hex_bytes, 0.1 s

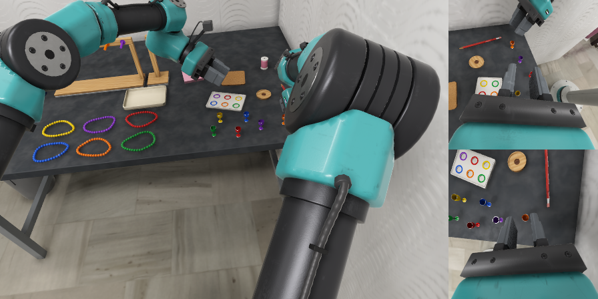R 157 534 655, -20 76 62, 95 0 30, 28. L -38 456 699, 82 50 -29, -34 0 -94, 28. Camera 1431, -5 74 67, 100 6 0

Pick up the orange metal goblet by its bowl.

7E27FC81B800800800B48800800800800800800B43
